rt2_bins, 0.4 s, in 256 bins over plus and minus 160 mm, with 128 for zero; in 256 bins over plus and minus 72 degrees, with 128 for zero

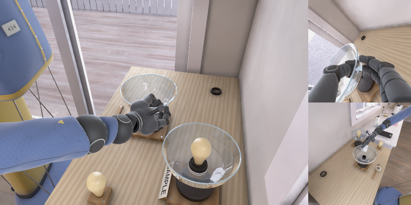R 718 -222 176, 38 82 -42, 43 -56 -70, 0, tips 0 -11 177, 15 5 176, -15 17 178. Base. Camera 743 -850 713, -6 78 -63, 100 7 -1

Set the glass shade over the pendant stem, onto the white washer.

0 128 128 128 127 127 128 246 128 112 135 128 137 131 128 146 134 128 128 128
